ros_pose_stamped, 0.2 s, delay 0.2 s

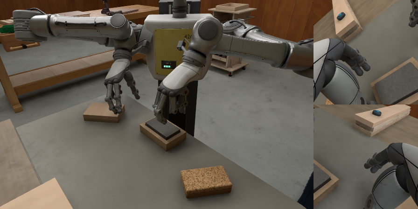R 461 -171 80, 21 30 -93, 89 -46 5, 101, tips 9 -8 134, 25 109 136, 7 109 135, -11 43 71. L 561 -21 107, 1 0 -100, -71 70 -1, 59, tips 13 -14 134, 26 -89 135, 7 -89 135, -11 -43 72. Camera 1089 -11 455, -85 -9 -52, -8 100 -3
right_pose: {position: {x: 0.4609, y: -0.1709, z: 0.0805}, orientation: {x: -0.836, y: -0.517, z: -0.169, w: 0.072}}
right_gripper: {position: 0.1008}
right_thumb: {thumb_x: 0.0091, thumb_y: -0.0076, thumb_z: 0.1338}
right_index: {index_x: 0.0254, index_y: 0.1095, index_z: 0.1356}
right_middle: {middle_x: 0.0071, middle_y: 0.1093, middle_z: 0.1353}
right_ring: {ring_x: -0.0107, ring_y: 0.0432, ring_z: 0.0713}
left_pose: {position: {x: 0.5615, y: -0.0211, z: 0.1073}, orientation: {x: -0.386, y: 0.922, z: -0.003, w: 0.003}}
left_gripper: {position: 0.0587}
left_thumb: {thumb_x: 0.0125, thumb_y: -0.0137, thumb_z: 0.1340}
left_index: {index_x: 0.0256, index_y: -0.0886, index_z: 0.1354}
left_middle: {middle_x: 0.0067, middle_y: -0.0887, middle_z: 0.1353}
left_ring: {ring_x: -0.0111, ring_y: -0.0433, ring_z: 0.0716}

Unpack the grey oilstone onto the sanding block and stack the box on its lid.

right_pose: {position: {x: 0.4783, y: -0.1219, z: 0.0746}, orientation: {x: -0.866, y: -0.415, z: -0.257, w: 0.110}}
right_thumb: {thumb_x: 0.0093, thumb_y: -0.0077, thumb_z: 0.1341}
right_index: {index_x: 0.0254, index_y: 0.1094, index_z: 0.1356}
right_middle: {middle_x: 0.0071, middle_y: 0.1095, middle_z: 0.1353}
right_ring: {ring_x: -0.0107, ring_y: 0.0435, ring_z: 0.0707}
left_pose: {position: {x: 0.5620, y: -0.0220, z: 0.1070}, orientation: {x: -0.386, y: 0.923, z: -0.002, w: 0.003}}
left_gripper: {position: 0.0591}
left_thumb: {thumb_x: 0.0123, thumb_y: -0.0134, thumb_z: 0.1340}
left_index: {index_x: 0.0255, index_y: -0.0888, index_z: 0.1354}
left_middle: {middle_x: 0.0066, middle_y: -0.0889, middle_z: 0.1353}
left_ring: {ring_x: -0.0111, ring_y: -0.0440, ring_z: 0.0713}
